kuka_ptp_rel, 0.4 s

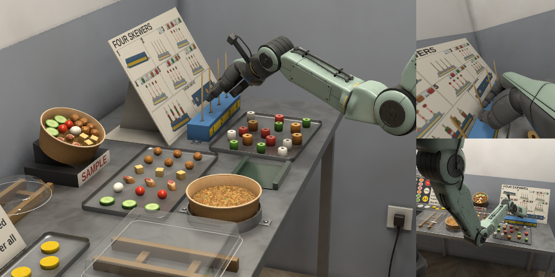R joints -8 22 84 -14 -52 78, 814 94 96, 55 48 -68, 64 -77 -3, 0, tips 20 42 148, 22 70 150, 8 53 84, -14 49 75. Torso joints 636. Base. Camera -542 1154 672, 73 -56 -38, -62 -79 -2

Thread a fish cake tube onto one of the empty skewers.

PTP_REL {A1 -2.13, A2 -4.60, A3 9.66, A4 -4.25, A5 -10.04, A6 0.35}
GRIP(17.8)
SET_thumb({thumb_x -0.1, thumb_y -6.8, thumb_z 0.0})
SET_index({index_x -0.9, index_y 8.0, index_z -0.1})
SET_middle({middle_x -0.5, middle_y -0.6, middle_z 3.1})
SET_ring({ring_x 0.0, ring_y 0.0, ring_z 3.1})
